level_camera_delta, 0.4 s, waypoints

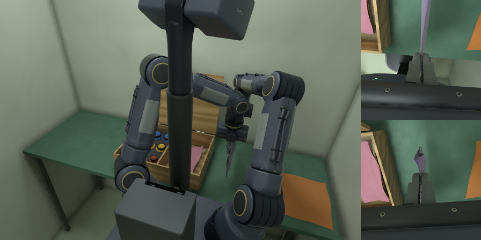R 264 619 911, 0 100 0, 94 0 -34, 2. L 202 619 739, 1 100 1, 94 0 -33, 2. Base. Camera 846, 0 54 84, 100 0 0

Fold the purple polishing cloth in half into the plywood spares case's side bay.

R456481522500500500498 L456480522500500500498 B500500500
